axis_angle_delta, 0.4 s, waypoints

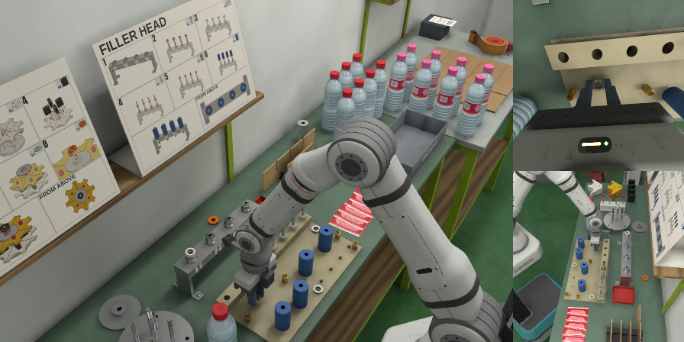R 383 -328 32, 0 0 -100, -79 -61 0, 23. Base. Camera 589 449 1084, -21 -75 -63, -96 27 -1

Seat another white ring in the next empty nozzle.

position: 5.5 -10.7 10.4; gripper: 0.0
